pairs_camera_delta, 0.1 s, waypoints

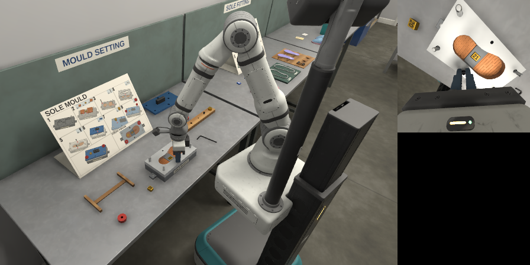R -89 109 1146, -6 77 64, -13 -64 76, 9. Base. Camera 885, 6 -76 -64

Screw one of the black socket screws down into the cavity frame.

position x=+0 y=+0 z=+1 rotation rx=+0.3 ry=-0.2 rz=-0.2 grip=-9 | base forward=+1 left=+0 turn_left=+0.0
